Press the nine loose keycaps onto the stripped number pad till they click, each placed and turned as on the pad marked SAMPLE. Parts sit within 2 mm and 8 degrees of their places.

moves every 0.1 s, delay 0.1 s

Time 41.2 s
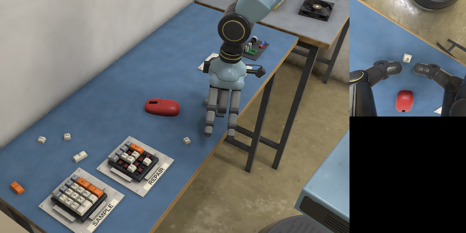C546 R537686445495600499484498401021t500477658i530625657m500521660r470625656e605524423

R500500500500515496500
R500500500500507498500
hold
hold
R501505500
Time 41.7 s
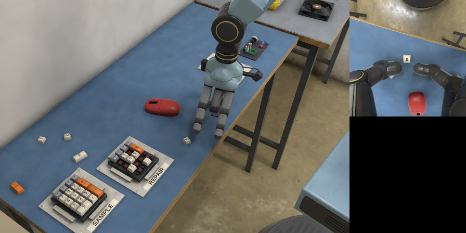C546 R537686445499600499465499407021t500477658i530625657m500521660r470625656e601524421

R501510500
R501513500
R501511500
R501510500
R501509500
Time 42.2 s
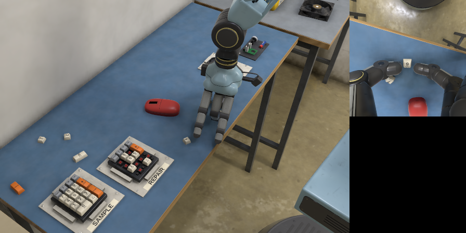C546 R537691445500600499465499406021t500477658i530625657m500521660r470625656e599525424

R500508501
R500505500
hold
R500502500
hold
Rm500499500
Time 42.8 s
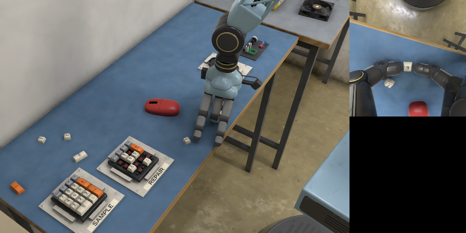C546 R537694445499600499465499406020t500477657i530625657m500521660r470625656e597527426

hold
R500500500t500503500m500497500
R500496500t500504500m500495500
R500494499
Rt500504500m500495500
R500498500m500495500
R500500501500500499500t500503500m500495500
Rt500503500m500495500
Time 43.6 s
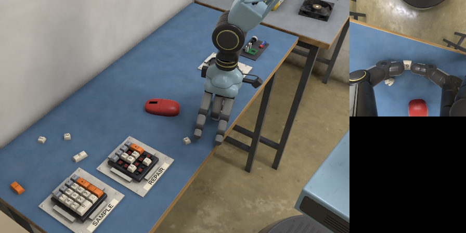C546 R537692445499600499465499406009t500482658i530625657m500514660r470625656e598526425

R500500500t500500499m500499499r500499501
Rt500502498i500496503m500496497r500494505
Ri500493506r500493506
Rt500503498i500493506m500495497r500493506
Ri500492506r500492506
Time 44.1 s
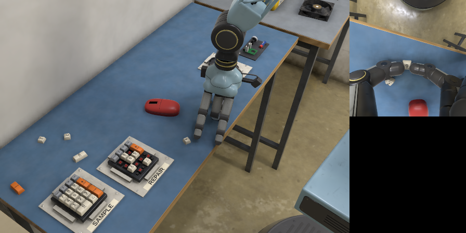C546 R537692445500600499465499406008t500482658i530621660m500513660r470621660e598526425

Ri500492506m500495498r500492506
Ri500492506r500492506
R500497500i500492505r500492505
R499493499500501500500i500492505r500492505
R496483497500506500500
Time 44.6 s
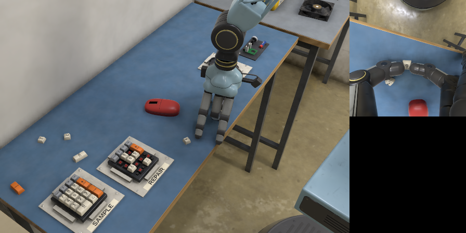C546 R537692445500600499465499406008t500482658i530610668m500513660r470610668e598526425

R492475495500511500500i500494503r500494503
R487470491500520500500
R482473488500527500500i500496502r500496502
R477481485500534500500
R475491484500538500500
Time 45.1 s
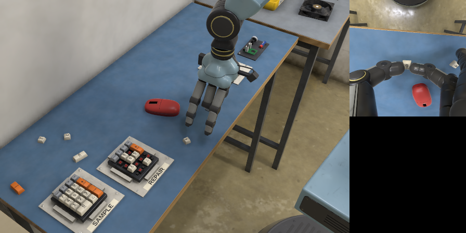C546 R532680442500600499442499419008t500482658i530602673m500513660r470601673e602522415

R474497483500540500500
R474500482500540500500
R474500482500540500500
R474500482500540500500
R474500483500540500500
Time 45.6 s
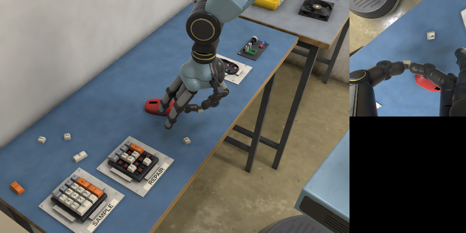C546 R518678432500600500402500481008t500482658i530601673m500513660r470600674e592523409

R474500482500540500500
R473500482500541501500
R474500482500541501500
R474500482500540501500
R474500482500540500500
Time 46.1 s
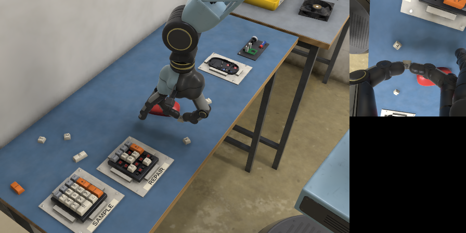C546 R506678424500600500410499544008t500482658i530601673m500513660r470600674e584525404

R473500482500540500500
R474500482500540500500
R476500483500537501500
R477500485500535501500e486506495
R478500486500534501500e487506501
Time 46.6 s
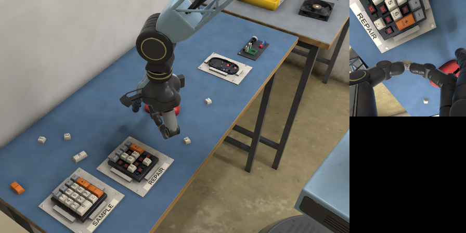C546 R492678414500600501464499593008t500482658i530601673m500513660r470600674e573529396

R478500486500534501500e488507504
R478500484500533501500e488508503
R478501485500533500500e487509503
R478501486499533500500e486509501
R480504486499531500500e485509503
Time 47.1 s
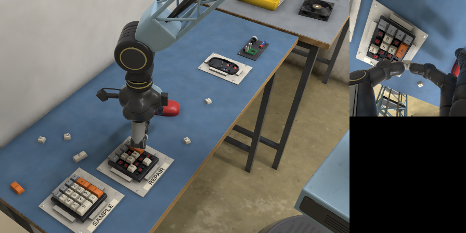C546 R482678407500600501517499599008t500482658i530601673m500513660r470600674e568532397

R482506487500528501500e486509502
R488506492500520501500e489507502
R493505495500511501500e494505503
hold
R500501500500501500500
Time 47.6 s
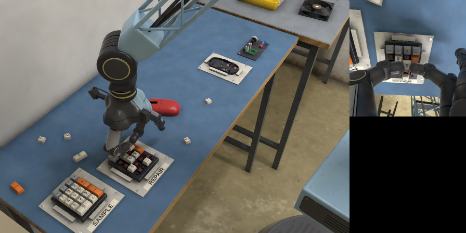C546 R474680402500600501555500583008t500482658i530601673m500513660r470600674e562536398

R500500500
hold
hold
R500503501
R499506501
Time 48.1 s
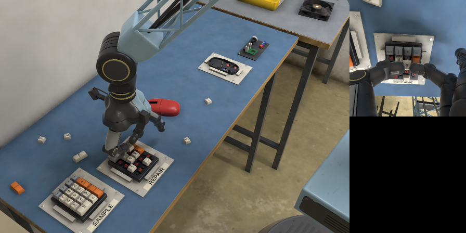C546 R474681402500600501556500583008t500482658i530601673m500513660r470600674e562536398

R499509501
R499508501500501500500
R500506501
R500504501
hold
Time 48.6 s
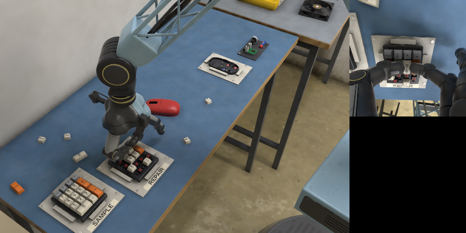C546 R473684403500600501557500582008t500482658i530601673m500513660r470600674e560538398

hold
hold
Rt500502500m500497499
Rt500500501m500499500
Rt500499500m500501500
hold
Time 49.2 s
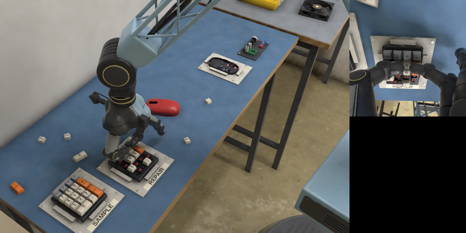C546 R473685403500600501557500582008t500482658i530601673m500513660r470600674e560538398

Rt500498499m500502500
Rt500496500i500511494m500506500r500511494
Rt500497500i500516490m500505500r500516490
Rt500499500i500516489r500518488
Ri500513490r500514489
